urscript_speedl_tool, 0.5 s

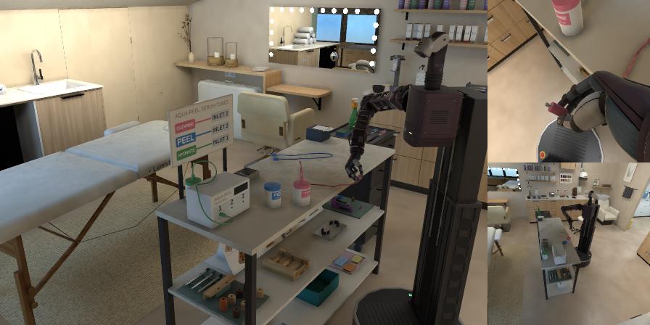R 511 762 1823, 38 62 -69, -85 52 0, 8, tips 11 26 105, 21 47 106, 6 47 106, -8 36 47, -18 35 42. Base. Camera 1713, 0 35 94, 100 0 0

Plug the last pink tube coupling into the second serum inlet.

speedl(in_tool([-0.002, -0.002, -0.001, 0.00, 0.00, 0.00]), a=5)
rq_move(255)
set_thumb([0.000, 0.000, 0.000])
set_index([0.000, 0.000, 0.000])
set_middle([0.000, 0.000, 0.000])
set_ring([0.000, 0.000, 0.000])
set_little([0.000, 0.000, 0.000])
set_base([0.016, 0.025, -0.012])
